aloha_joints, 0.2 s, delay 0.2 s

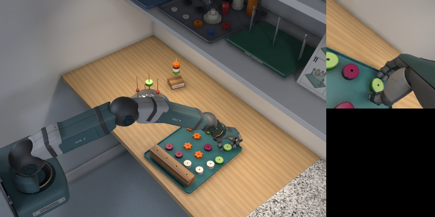R joints 13 69 56 18 0, 804 -161 22, 2 0 -100, 97 -23 2, 39, tips 15 20 125, 21 74 125, 4 74 126. Torso joints 676. Camera -37 -920 1316, 40 59 -70, 82 -57 -1
[0.233, 1.201, 0.969, 0.309, 0.000, 0.41, 0.015, 0.020, 0.125, 0.021, 0.074, 0.125, 0.004, 0.074, 0.126, 0.676]

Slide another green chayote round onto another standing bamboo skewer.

[0.233, 1.211, 0.962, 0.305, -0.001, 0.32, 0.015, 0.026, 0.125, 0.021, 0.069, 0.125, 0.004, 0.068, 0.125, 0.676]
